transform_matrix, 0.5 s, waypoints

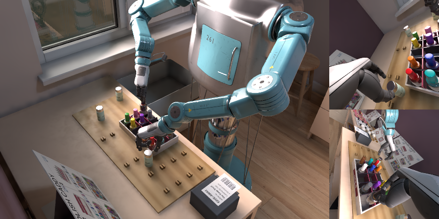R 371 -164 132, 4 3 -100, 77 64 4, 5, tips 15 33 124, 16 62 125, 6 44 63. L 512 58 98, 4 -3 -100, -77 64 -5, 26, tips 15 -18 125, 16 -76 126, 6 -43 74. Base. Camera 947 677 922, -49 -59 -64, -78 63 1
right matrix: -0.643 0.765 0.035 0.371 0.766 0.642 0.028 -0.164 -0.001 0.045 -0.999 0.132; gripper: 0.005; thumb: 0.015 0.033 0.124; index: 0.016 0.062 0.125; middle: 0.006 0.044 0.063
left matrix: -0.641 -0.767 0.036 0.512 -0.767 0.640 -0.032 0.058 0.002 -0.048 -0.999 0.098; gripper: 0.026; thumb: 0.015 -0.018 0.125; index: 0.016 -0.076 0.126; middle: 0.006 -0.043 0.074
base: 0.000 0.000 0.000

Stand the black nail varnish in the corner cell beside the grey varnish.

right matrix: -0.643 0.765 0.035 0.369 0.766 0.642 0.028 -0.165 -0.001 0.045 -0.999 0.089; gripper: 0.000; thumb: 0.016 0.040 0.122; index: 0.017 0.056 0.123
left thumb: 0.015 -0.019 0.125; middle: 0.006 -0.044 0.073
